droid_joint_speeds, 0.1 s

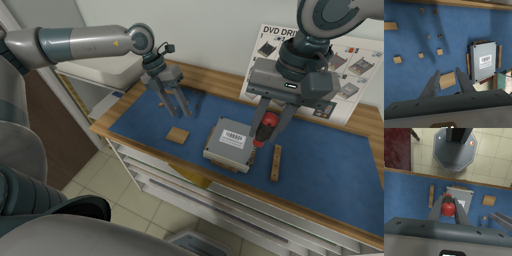R joints 132 18 -111 123 -57 66 90, 417 -27 195, 0 0 -100, 0 100 0, 32. L joints 93 63 -91 120 -75 71 53, 506 238 79, -1 -40 -92, -2 -92 40, 50. Torso joints 589. Camera 125 31 510, 59 25 -77, 39 -92 0

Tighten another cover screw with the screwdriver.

[0.31, -0.12, -0.35, 0.01, 0.25, -0.31, 1.39, 0.82, 0.00, 0.00, 0.00, 0.00, 0.01, 0.00, 0.00, 0.61, -0.003]
